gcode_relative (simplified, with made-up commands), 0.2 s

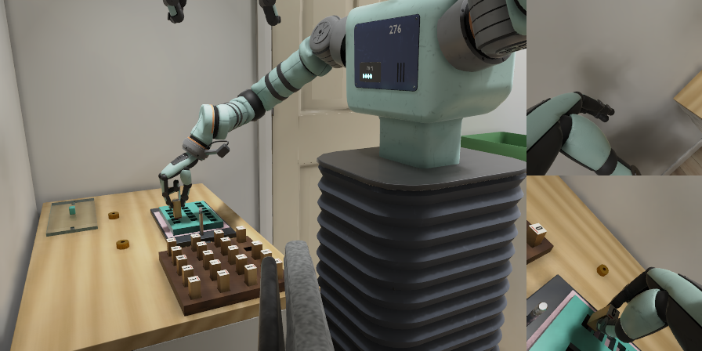R 463 -219 56, 0 0 -100, 100 -4 0, 3, tips 13 28 105, 13 51 106, 6 37 53. L 498 266 401, 0 0 -100, -100 0 0, 81, tips 13 10 103, 18 -89 104, 3 -90 105. Base. Camera 638 671 350, -39 -89 -25, -92 40 -1

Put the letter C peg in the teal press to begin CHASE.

T1 G91 G1 X1.8 Y0.5 Z-6.7 A0.0 B0.0 C0.0 S0.0
